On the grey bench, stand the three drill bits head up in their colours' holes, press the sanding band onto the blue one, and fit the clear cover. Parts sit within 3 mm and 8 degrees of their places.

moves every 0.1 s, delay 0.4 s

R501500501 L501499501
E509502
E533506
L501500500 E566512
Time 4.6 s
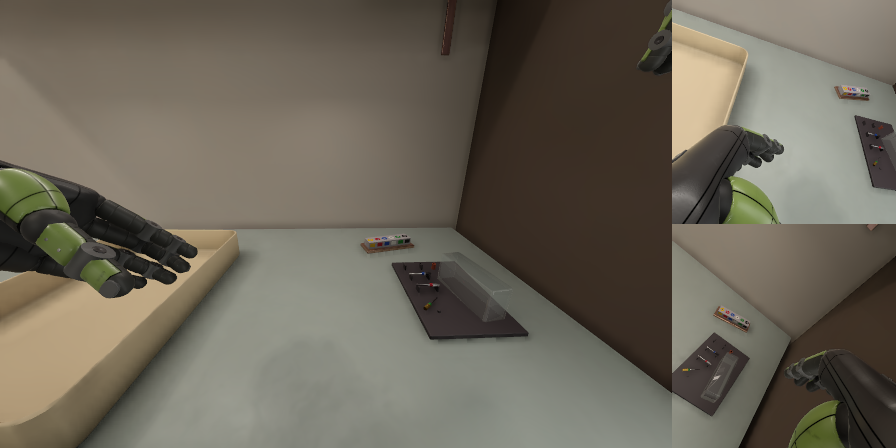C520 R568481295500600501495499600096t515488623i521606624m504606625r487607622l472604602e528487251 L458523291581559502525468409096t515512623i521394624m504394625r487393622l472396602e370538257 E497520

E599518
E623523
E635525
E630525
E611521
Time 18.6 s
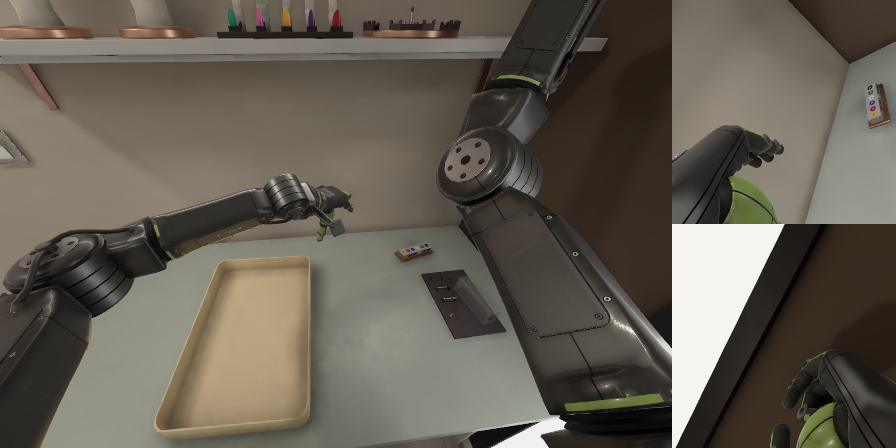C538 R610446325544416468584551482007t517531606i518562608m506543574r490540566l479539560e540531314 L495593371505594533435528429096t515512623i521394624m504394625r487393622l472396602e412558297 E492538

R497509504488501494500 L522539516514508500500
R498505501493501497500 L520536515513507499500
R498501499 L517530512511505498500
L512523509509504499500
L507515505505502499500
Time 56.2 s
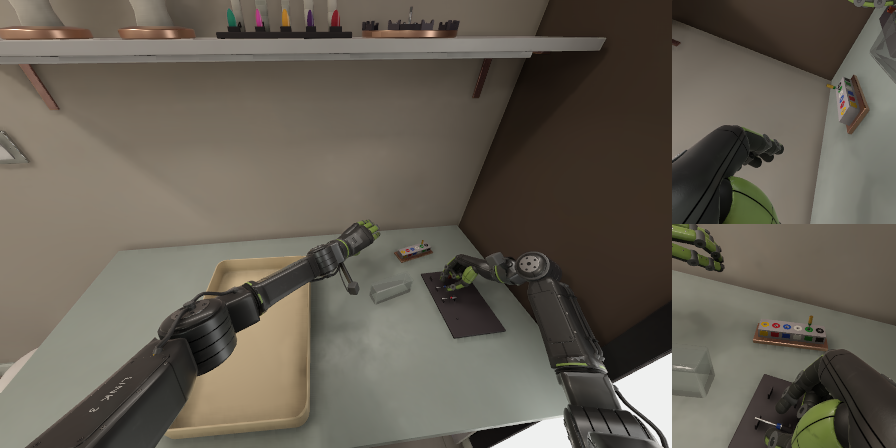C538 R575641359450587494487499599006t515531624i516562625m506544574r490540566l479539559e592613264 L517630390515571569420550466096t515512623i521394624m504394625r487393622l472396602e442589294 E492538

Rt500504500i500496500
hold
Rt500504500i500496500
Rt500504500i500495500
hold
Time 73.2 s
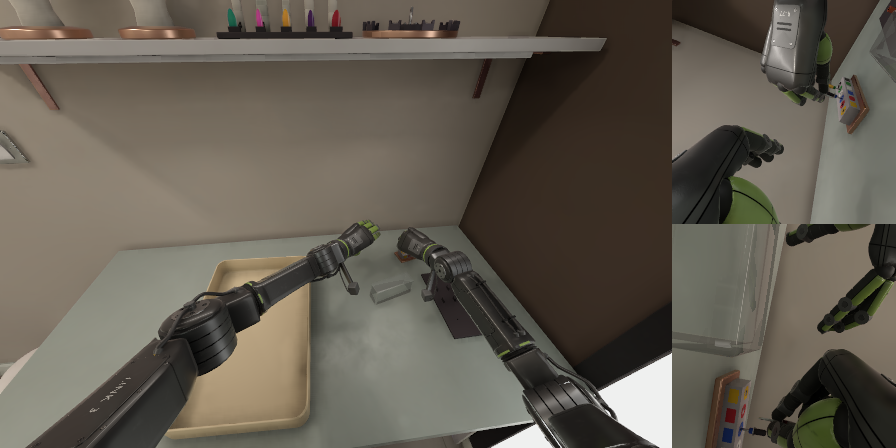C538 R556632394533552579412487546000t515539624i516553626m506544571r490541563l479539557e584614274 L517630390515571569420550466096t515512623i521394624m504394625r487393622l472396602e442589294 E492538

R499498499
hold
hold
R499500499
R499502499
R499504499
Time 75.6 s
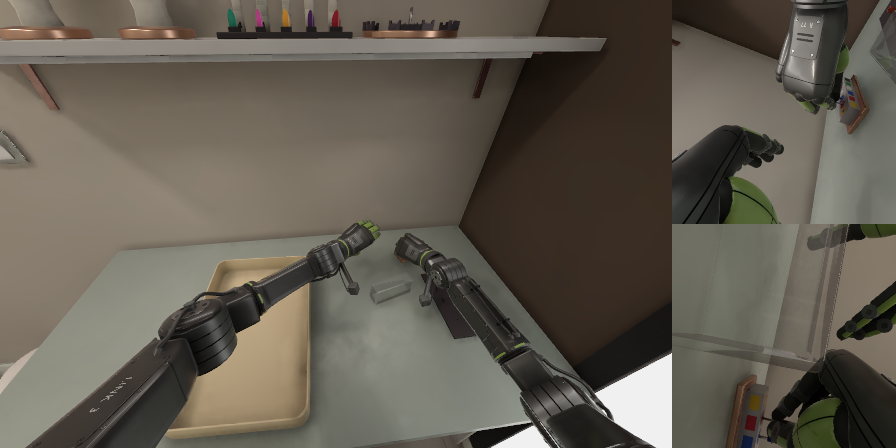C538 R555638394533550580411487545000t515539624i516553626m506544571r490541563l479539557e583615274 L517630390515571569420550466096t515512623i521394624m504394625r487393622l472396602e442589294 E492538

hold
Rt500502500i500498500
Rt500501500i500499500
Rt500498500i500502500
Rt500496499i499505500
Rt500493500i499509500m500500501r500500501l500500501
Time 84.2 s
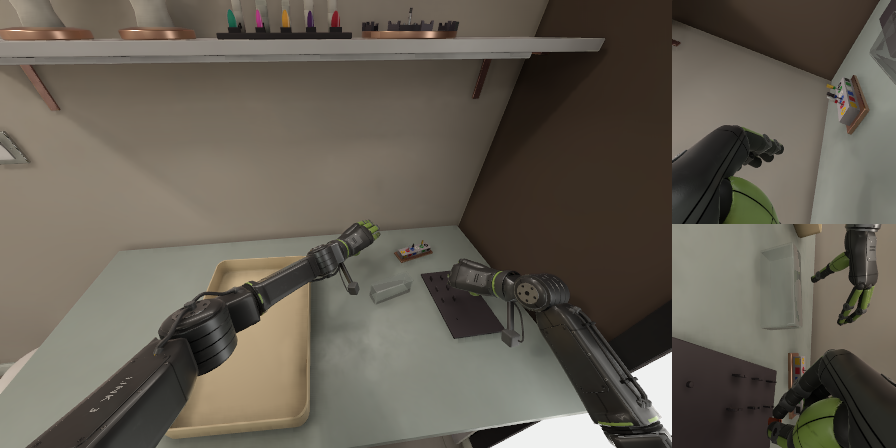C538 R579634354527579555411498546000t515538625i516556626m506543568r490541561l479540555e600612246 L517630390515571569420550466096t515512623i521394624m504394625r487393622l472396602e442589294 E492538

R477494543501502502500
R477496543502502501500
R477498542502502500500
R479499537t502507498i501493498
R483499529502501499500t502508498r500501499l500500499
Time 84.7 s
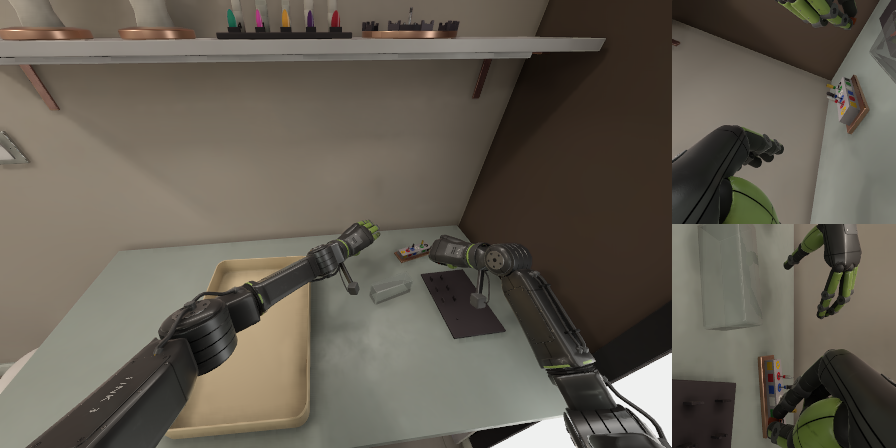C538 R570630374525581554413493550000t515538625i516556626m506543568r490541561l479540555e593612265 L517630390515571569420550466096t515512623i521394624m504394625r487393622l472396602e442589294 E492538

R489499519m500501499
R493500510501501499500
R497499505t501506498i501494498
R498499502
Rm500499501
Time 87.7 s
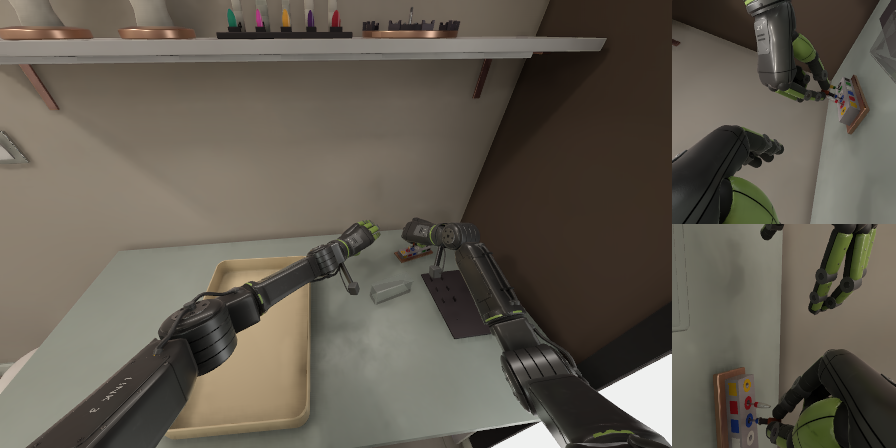C538 R559632395528579555415494552000t516538625i517555626m506543568r490542561l478540555e578609285 L517630390515571569420550466096t515512623i521394624m504394625r487393622l472396602e442589294 E492538

R500501500
R500502500
R499502500
R499501499
hold
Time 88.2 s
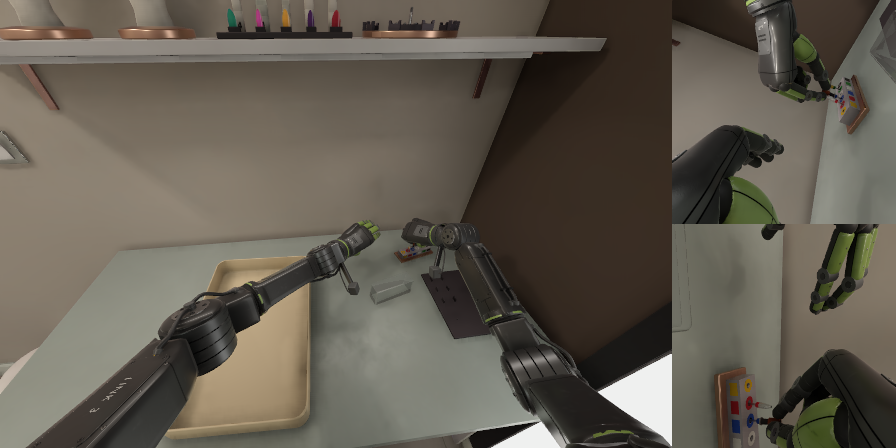C538 R559633395528579555415494553000t516538625i517555626m506543568r490542561l478540555e578609285 L517630390515571569420550466096t515512623i521394624m504394625r487393622l472396602e442589294 E492538

hold
hold
hold
Rt501505499i500496499
Rt500502500i500498500
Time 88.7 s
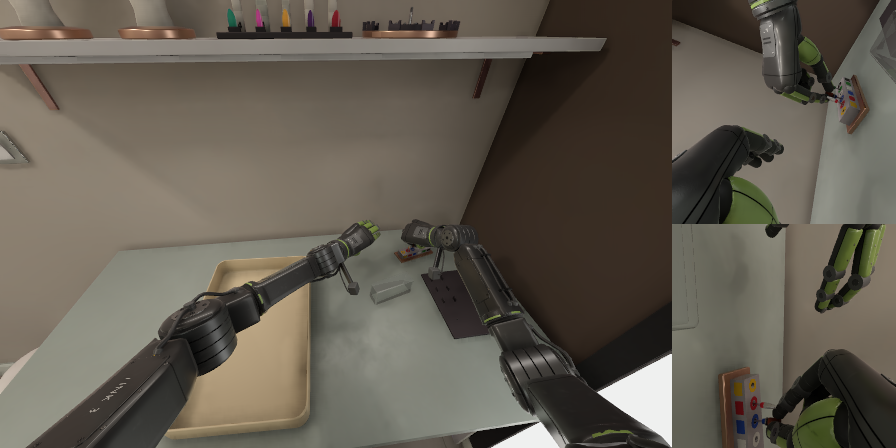C538 R559634396528579555415494552000t516538625i517555626m506543568r490542561l478540555e578609285 L517630390515571569420550466096t515512623i521394624m504394625r487393622l472396602e442589294 E492538

Rt500499500i500501500
Rt500497500i500503500
Rt500495499i500505499
Rt500494499i499507499m500500502r500500502l500500502
Rt500496499i499504499r500498503l501499503
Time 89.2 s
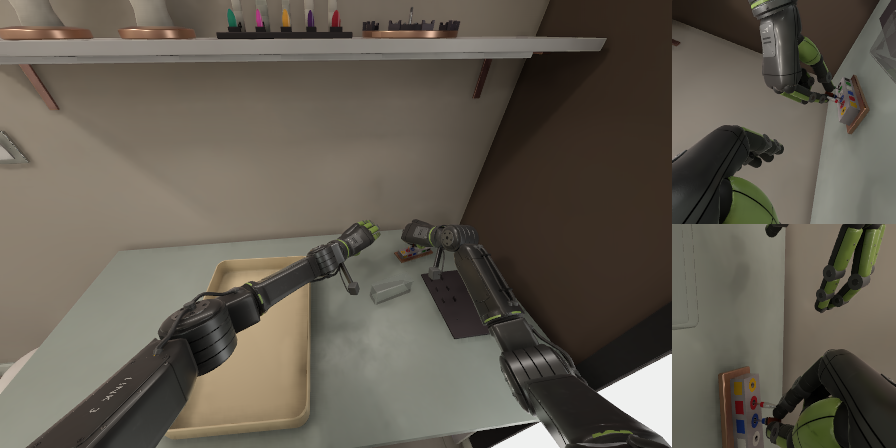C538 R559634396528579555415494553000t515538625i516556626m506543568r490542561l478540555e578609285 L517630390515571569420550466096t515512623i521394624m504394625r487393622l472396602e442589294 E492538

Ri499502500m500500502r500498503
Rm500500502r500499503l500499502
R499496499t500501500m500500502l500500502
R499493499499500500500m500500502
R500489499499502502500i500499500m500500502r500500501
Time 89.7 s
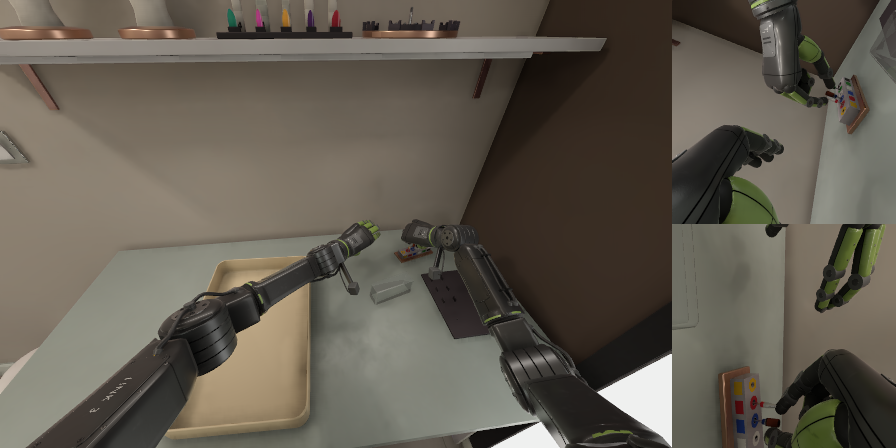C538 R559634396528579555415494553006t515531624i516562625m507543569r490541562l478540557e578609285 L517630390515571569420550466096t515512623i521394624m504394625r487393622l472396602e442589294 E492538

R500487500498504506500m500500502
R501486501496509512500m500500502
R502486501494513518500
R503487501493515521500
R503488502493515522500e490499507
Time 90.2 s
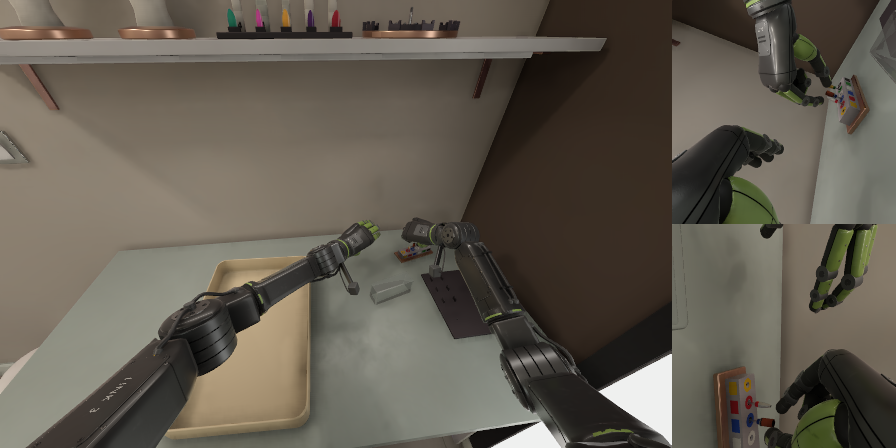C538 R559632396528580554416493553006t515532624i515562626m507543572r490540565l479539559e578609286 L517630390515571569420550466096t515512623i521394624m504394625r487393622l472396602e442589294 E492538

R503492501493516522500
R503496500493516522500
R502500500493516522500
R502504500493514520500
R501504500495511515500
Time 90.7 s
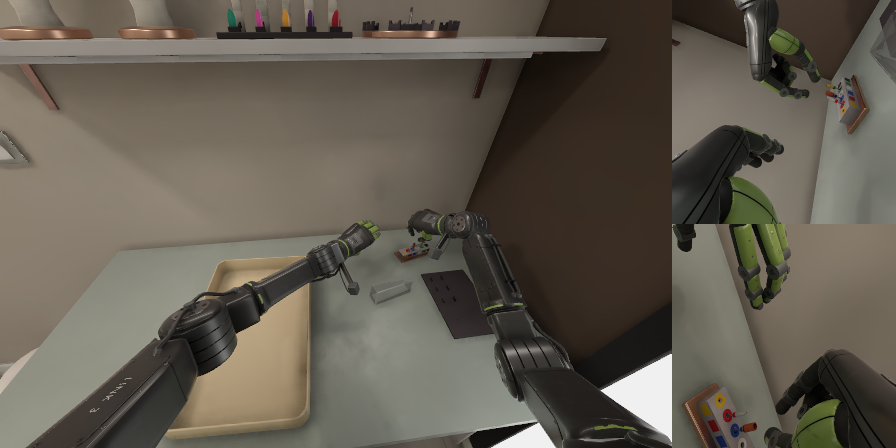C538 R560626396510591540435475572005t515532624i515562626m507543574r491540566l479539560e575608289 L517630390515571569420550466096t515512623i521394624m504394625r487393622l472396602e442589294 E492538

R500502499497507509500
R499500498499504504500
hold
R499498499500500500500
hold
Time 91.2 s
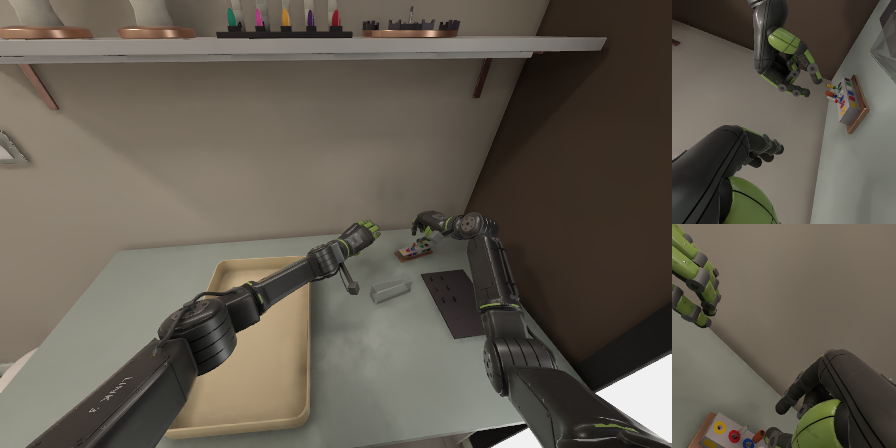C538 R561627397485594530465467588005t515532624i515562626m507543574r491540566l479539560e571609289 L517630390515571569420550466096t515512623i521394624m504394625r487393622l472396602e442589294 E492538

hold
Ri500501500
Rt514504500i499514501m499500505r500500502
Rt537521492i498542497m498511532r499500516l500499506
Rt548539478i505564485m496554551r496526548l496508530
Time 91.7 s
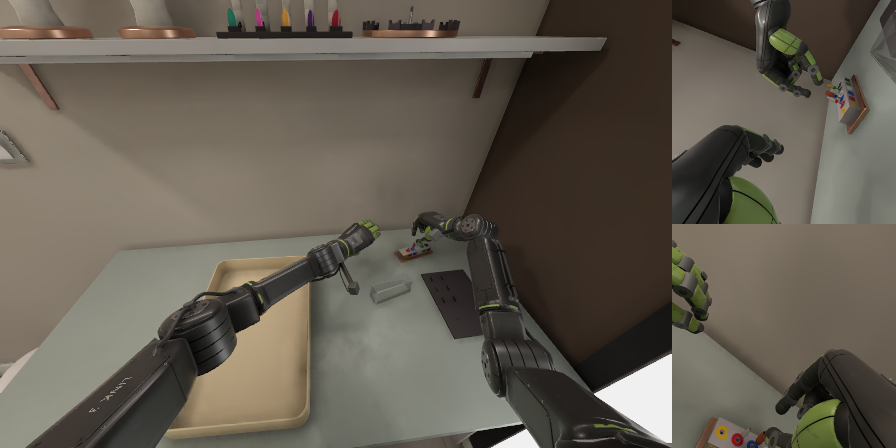C538 R561628397481594529472467590005t515532624i515562626m507543574r491540566l479539560e571609289 L517630390515571569420550466096t515512623i521394624m504394625r487393622l472396602e442589294 E492538

Rt536552462i508563473m497598529r493577547l486542544
Rt505555456i508537477m499597495r493598517l478575523
Rt494535470i508515487m502559476r496575488l484574496
Ri505506494m502511492l494538487
Rt498500501i500492508m501492506r500510491l500512491
Rt496488509i492462525m499456520r501482511l500498501
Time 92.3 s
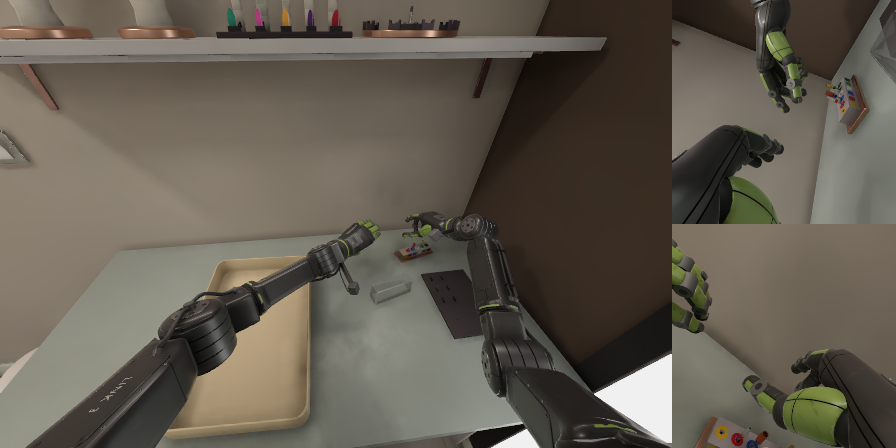C538 R561628397481594529472467590027t566567605i519625614m503594627r487565615l475548591e571609289 L517630390515571569420550466096t515512623i521394624m504394625r487393622l472396602e442589294 E492538

Rt489473513i491428527m500414501r504430513l507461513
Rt477460509i495422514m502410465r507404480l516427496
Rt467454496i499448502m503442453r506426453l517430468
Rt474467494m502482468r504470453l506461460
Rt485484495i500495499m500497490l504490475
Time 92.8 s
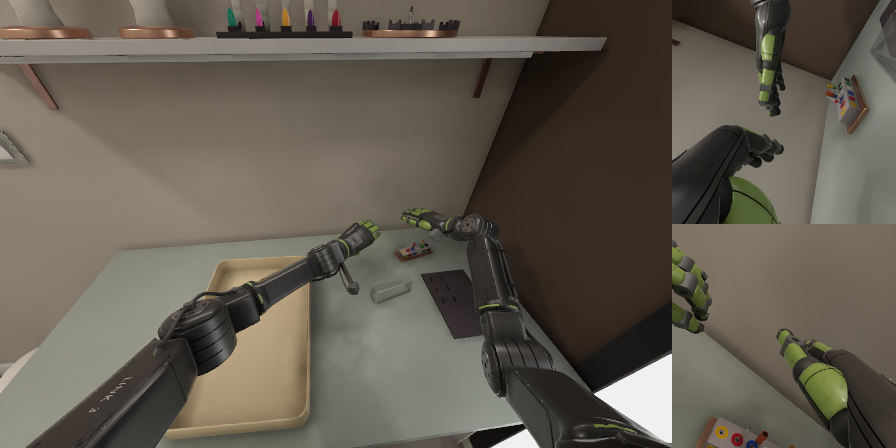C538 R561628397481594529472467590018t560599579i522629611m504634617r483637605l459618591e571609289 L517630390515571569420550466096t515512623i521394624m504394625r487393622l472396602e442589294 E492538

Rt494495497i501494498m500499494r500500492l504500493
R500499499t497498499i500496499m500500495l501500495
R500501499t498498499i500496499
R500504499
R500508498
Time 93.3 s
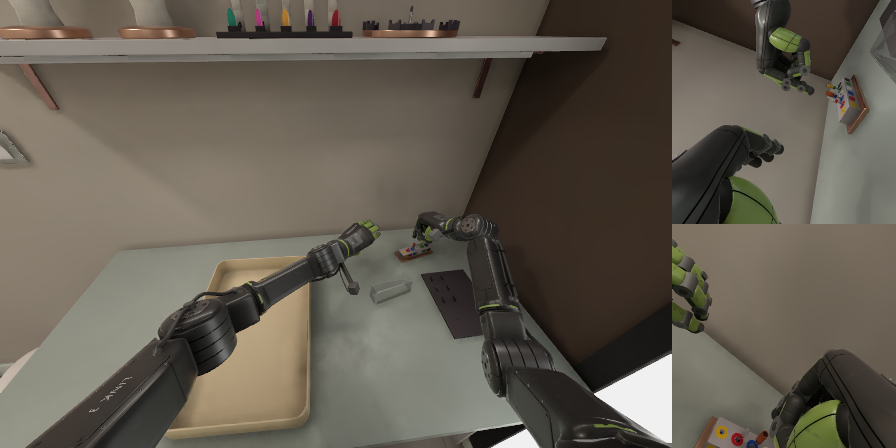C538 R561628397481594529472467590000t524546582i517553626m506544580r490540569l476538565e571609289 L517630390515571569420550466096t515512623i521394624m504394625r487393622l472396602e442589294 E492538

R500510498
R500510498
R499508499
R499507499
R499510498
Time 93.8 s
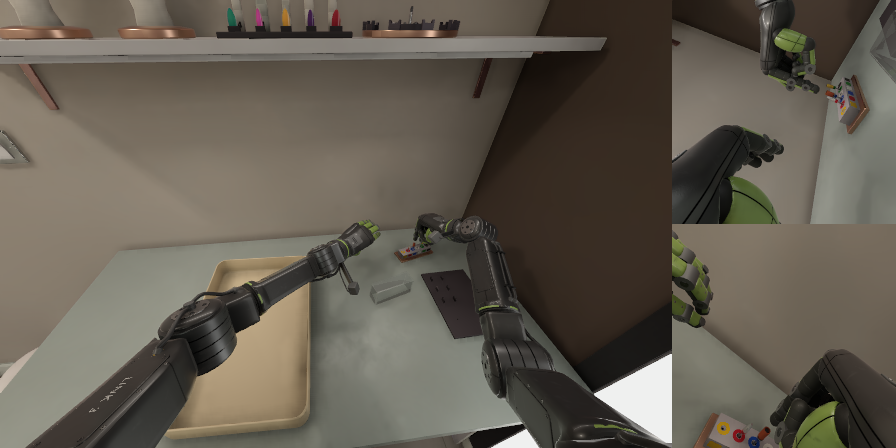C538 R561630397481594529472467590000t521544581i517548625m506544575r490540566l477538560e571610289 L517630390515571569420550466096t515512623i521394624m504394625r487393622l472396602e442589294 E492538

R499511498
R499512498
hold
hold
hold
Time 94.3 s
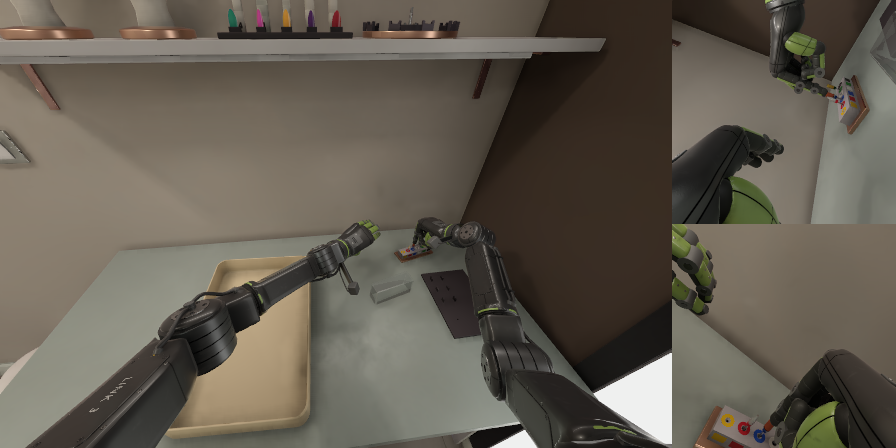C538 R562633397481593530472466590000t521544581i517548625m506544575r490540566l477538560e570610288 L517630390515571569420550466096t515512623i521394624m504394625r487393622l472396602e442589294 E492538

R498513497
R498514497
R498515497
R499517497i500501500
hold
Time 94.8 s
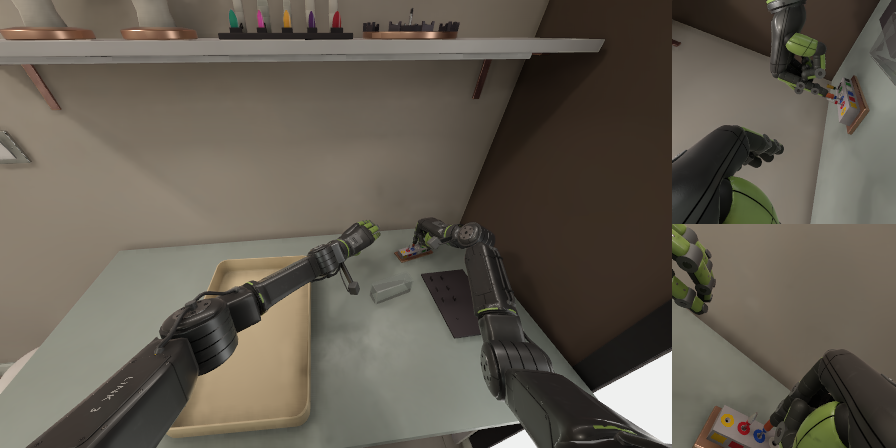C538 R562634398480593530472465589000t521544581i517547624m506544575r490540566l477538560e571610289 L518630391515571569420550466096t515512623i521394624m504394625r487393622l472396602e443589295 E492538

hold
Ri500501500
R498516497
R498514496
R498510496
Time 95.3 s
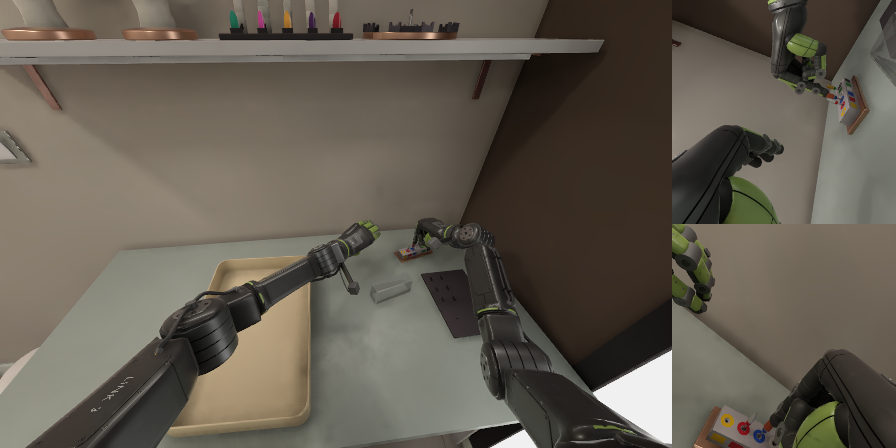C538 R562634399480593531473464589000t521544581i517547624m506544575r490540566l477538560e571610290 L518630391515571569420550466096t515512623i521394624m504394625r487393622l472396602e443588295 E492538

R498503496
R499495497
R499487498
R499480498i499502501
R498482497i500501500
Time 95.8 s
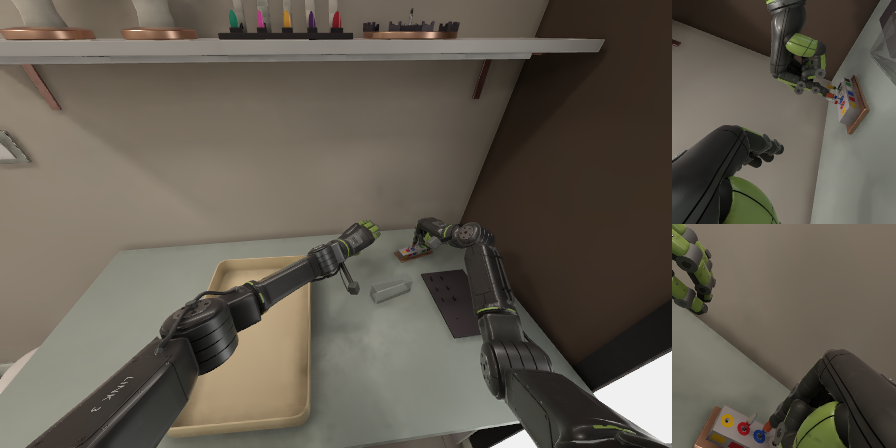C538 R562634398481593530472465590000t521544581i518546624m506544575r490540566l477538560e570610289 L518630391515571569420550466096t515512623i521394624m504394625r487393622l472396602e443588295 E492538

R499488498i500502501
R499494499
hold
hold
hold
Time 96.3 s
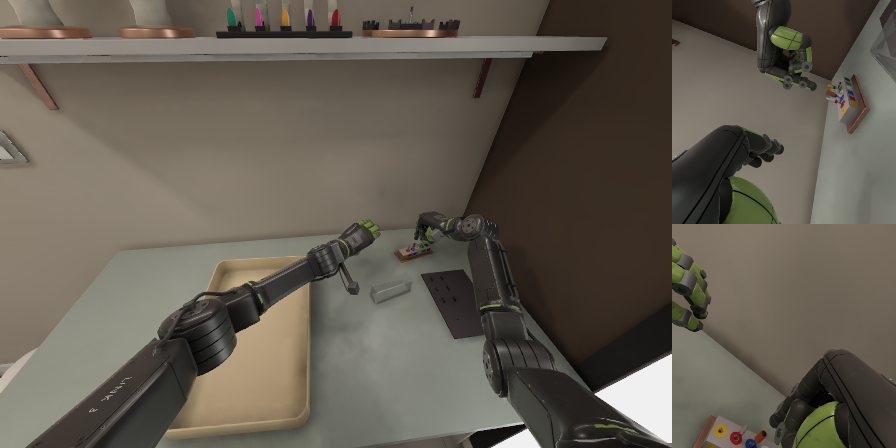C538 R561628397481594529472467590000t521544581i518545624m506544575r490540566l477538560e571609289 L517630390515571569420550466096t515512623i521394624m504394625r487393622l472396602e442589294 E492538

Ri499501500
Rt500500508i499509503
Rt498492529i497528505
Rt496468542i497541503l501500500
Rt495449533i499547498
Rt496454515i500536495l501501500
Rt498471501
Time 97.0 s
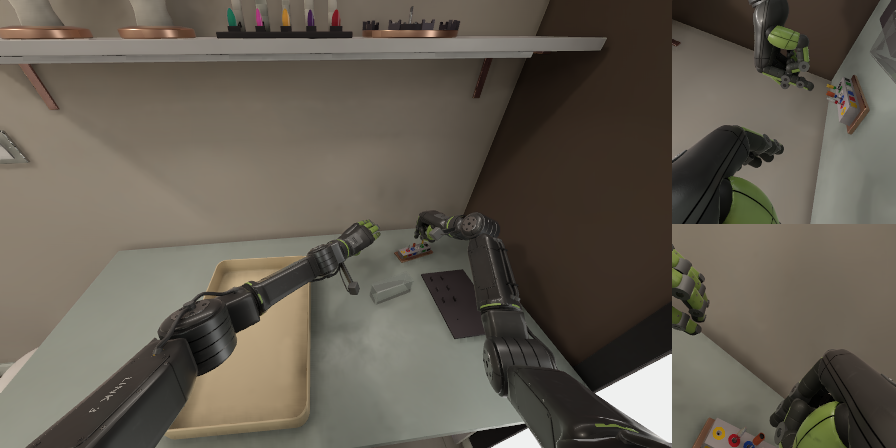C538 R561627397481594529472467590000t521544582i517548625m506544575r490540566l477538560e571609289 L517630390515571569420550466096t515512623i521394624m504394625r487393622l472396602e442589294 E492538

Rt499488498
hold
R499498498
R497495496499499498500 L497498498
R494492493498499496500t500510502i500495502 L493498497
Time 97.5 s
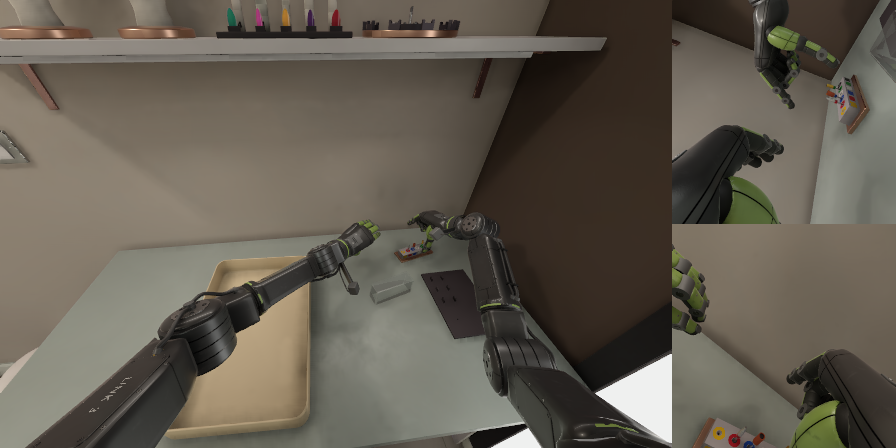C538 R561627397481594529472467590067t515492624i515604624m506544575r490540566l478539560e571609289 L517630390515571569420550466096t515512623i521394624m504394625r487393622l472396602e442589294 E492538

R488487487497498492500t500517502i500488502 L488499496
R481485480496497488500 L484499496
R474484472494496483500t500511500i500488500e495504498 L483499496
R469486465493497479500t500500499 L484499496
R467491461494499478500t500503500i500496500m500500499r500500499l501500499 L488499496
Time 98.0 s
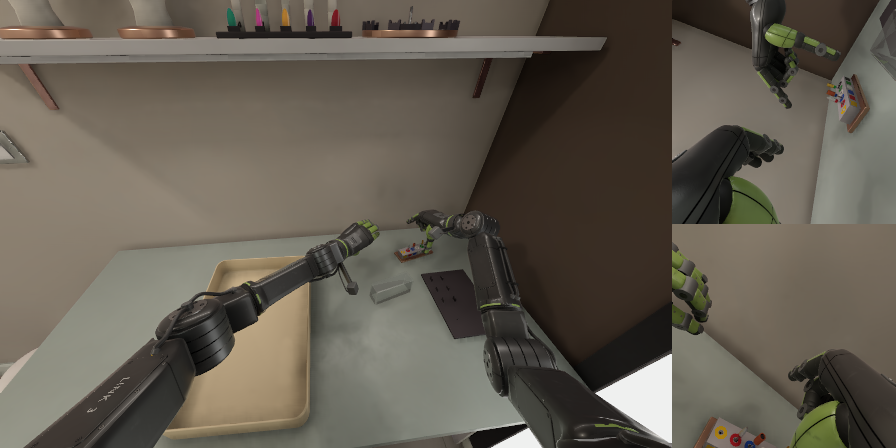C538 R560625396483595527470469590070t515490623i515605624m506544575r490540566l478539560e571609289 L516630390515571569420550466096t515512623i521394624m504394625r487393622l472396602e440589294 E492538

R468496459496500479500i500497500r500500499l501500500 L492499498
R470502457498501481500t500504500i500497500 L495499498
R472506457501503483500t500507500i500493500m500500498r500500498l500500499
R476508461502503487500t500499500i500499500m500500501r500500501l500499500
R481508467502502490500t500504500i500494500m500500499r500500499l500500499
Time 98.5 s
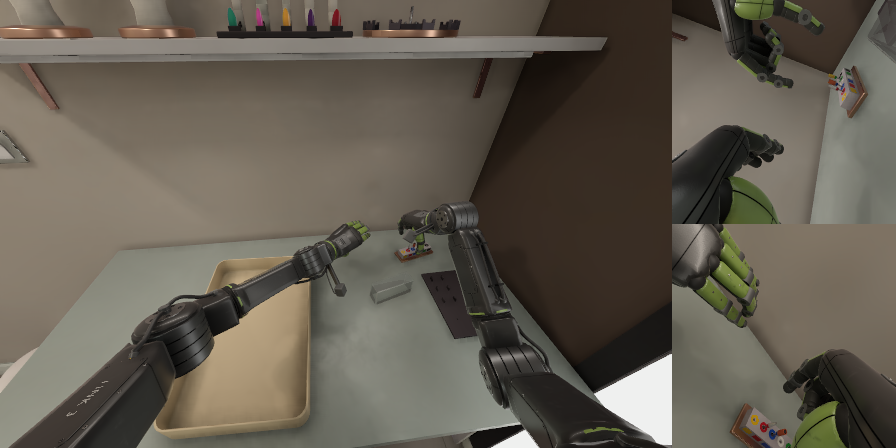C538 R548619380513597518460489591046t515505624i515588625m506544574r490540566l479539560e570612287 L509630389515571569420550466096t515512623i521394624m504394625r487393622l472396602e432590293 E492538

R488506478501502494500t500498500i500502500m500500501r500500501l500500501
R494504487501501497500
R497501493
R498501496500500499500
hold
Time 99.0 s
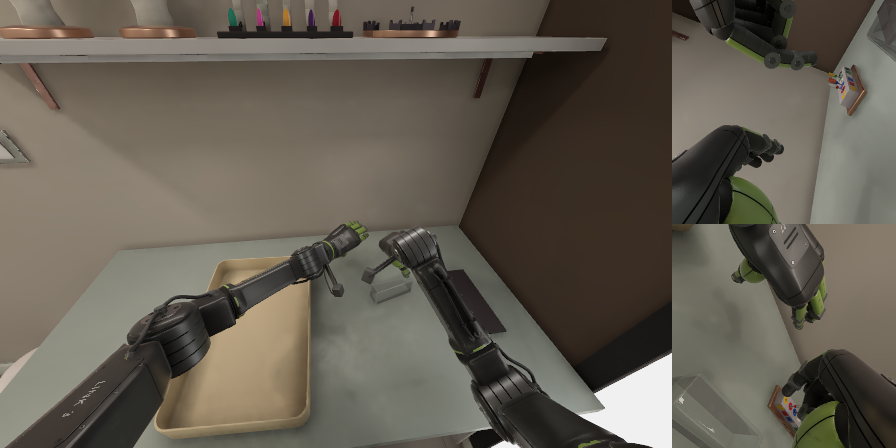C538 R537621361539591518462498592039t515510625i515584626m506544574r490540565l479539559e566619279 L508630389515571569420550466096t515512623i521394624m504394625r487393622l472396602e431590293 E492538

hold
hold
R499502499
R499506499
R499513498500499500500
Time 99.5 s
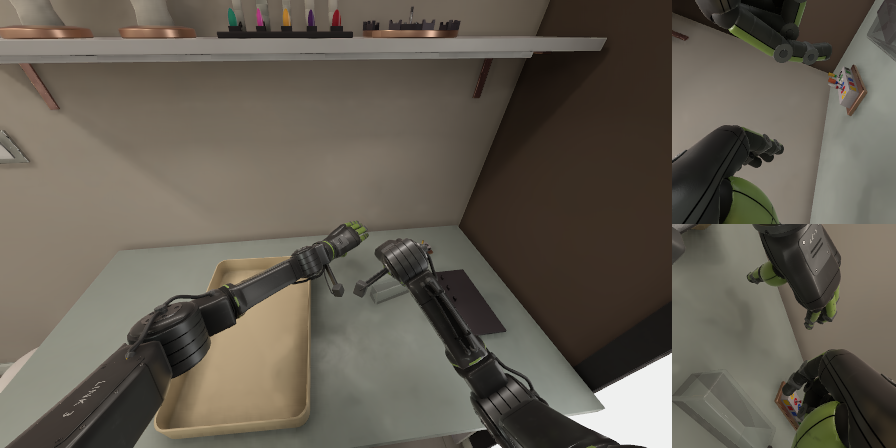C538 R534623356543588519463499593040t515509625i515585626m506544574r490540566l478539560e566620277 L508630389515571569420550466096t515512623i521394624m504394625r487393622l472396602e432590293 E492538

R499517499500498500500
R499519499
R499517499500499500500
R499513498
R499509499
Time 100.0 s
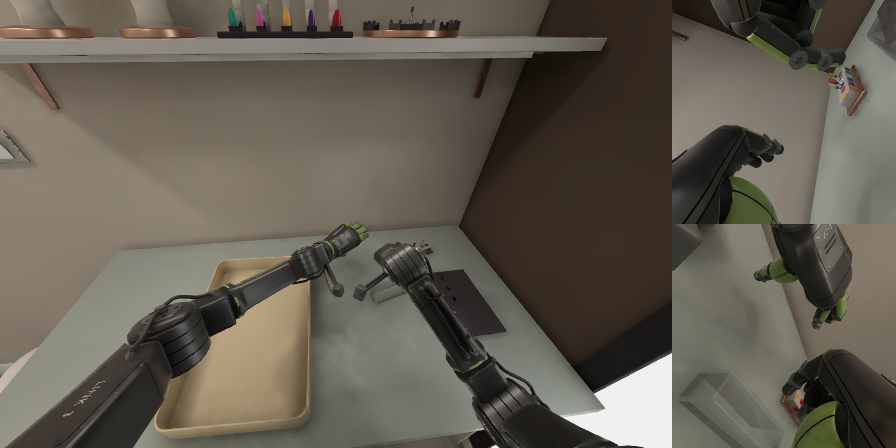C538 R534627356543588519463499593041t515509625i515585626m506544574r490540566l478539560e566621275 L508630389515571569420550466096t515512623i521394624m504394625r487393622l472396602e432590293 E492538

R499504499
R499502499
hold
hold
Rt500504500i500496500
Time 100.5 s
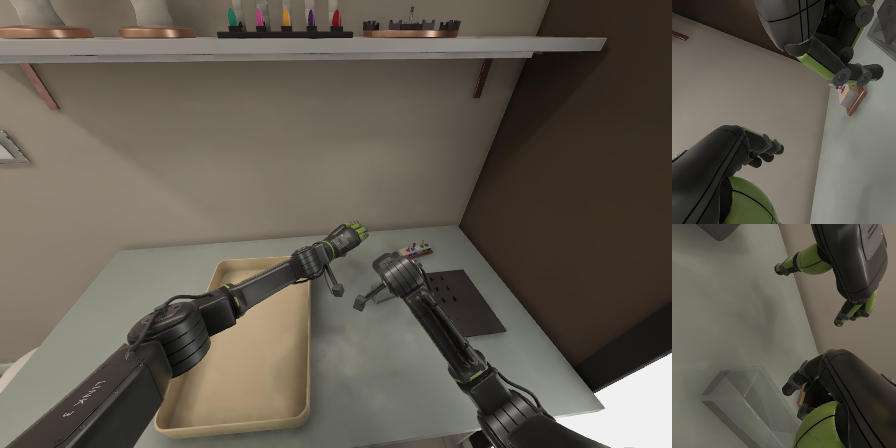C538 R534635357543588519461499592041t515509625i515585626m506544574r490540566l478539560e567623271 L508630389515571569420550466096t515512623i521394624m504394625r487393622l472396602e432590293 E492538

hold
Ri500496500
Rt500503500i500495500
Rt500503500i500495500
Ri500495500
Rt500504500i500495500
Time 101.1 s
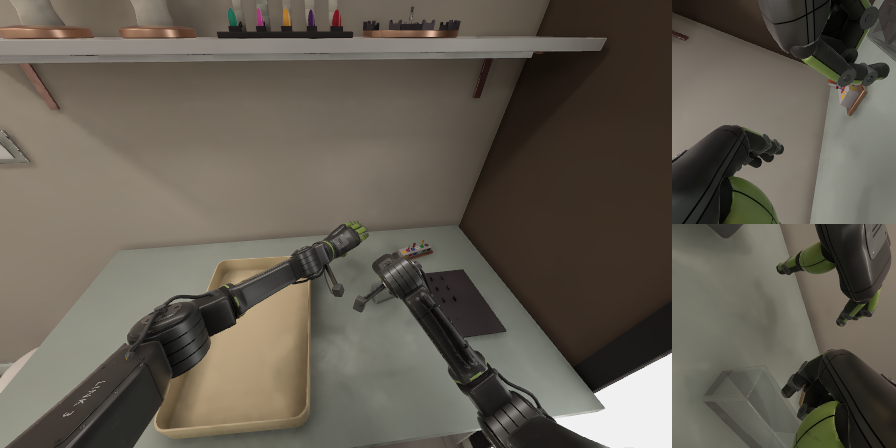C538 R534636357543588519461499592036t515512625i515582626m506544574r490540566l478539560e567623271 L508630389515571569420550466096t515512623i521394624m504394625r487393622l472396602e432590293 E492538

Rt500504500i500494500
Rt500504500i500494500
Rt500505500i500494500
Rt500505500i500494500
Rt500502500i500499500
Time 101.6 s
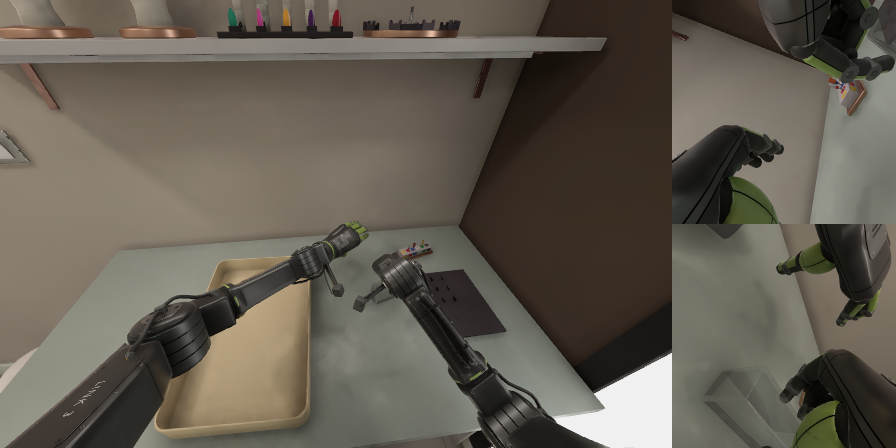C538 R534636357543588519461499592028t515516625i515575626m506544574r490540566l478539560e567623271 L508630389515571569420550466096t515512623i521394624m504394625r487393622l472396602e432590293 E492538

Rt500505499i500495499
Rt501509498i501490497m500500497r500500498l500500498
Rt501512497i501487496r500500497l501500497
R499497499m500500497
R499494499t501514497m500500497r500500497l501501497
R499488499i502489498m500500497r500500497
R499483499t501513498m500500497l500500498
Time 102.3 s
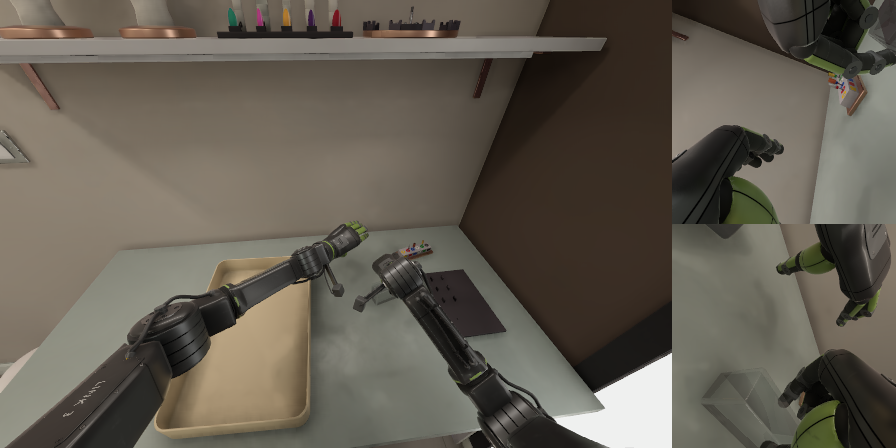C538 R534636357543588519461499592022t515520625i515570626m506544574r490540566l478539560e567623271 L508630389515571569420550466096t515512623i521394624m504394625r487393622l472396602e432590293 E492538

R499482499m500500497r500500497l500500498
R500485499
R500491499t500512498i501487497m500500497r500501497l500501498
R499496499
hold
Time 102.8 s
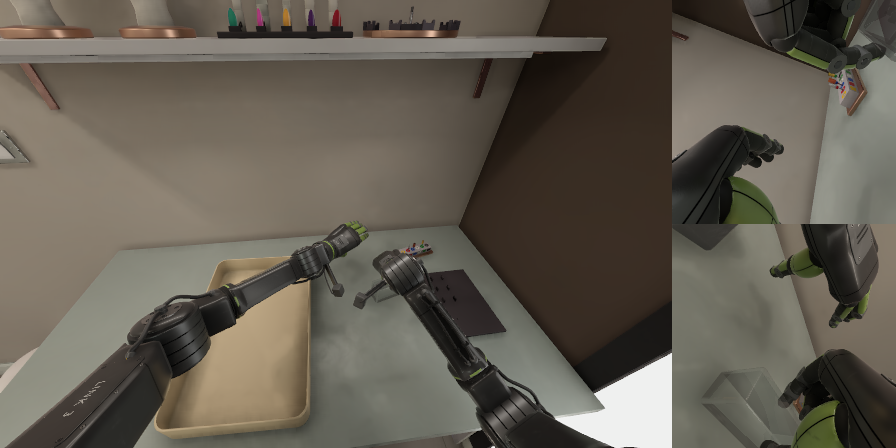C538 R534633356543588519461499592021t515521624i515569625m506544569r490540561l479540555e567622273 L508630389515571569420550466096t515512623i521394624m504394625r487393622l472396602e432590293 E492538

Rm500501498r500501499l500501498
hold
R500496502
R501494506r499501499
R503491512500499499500
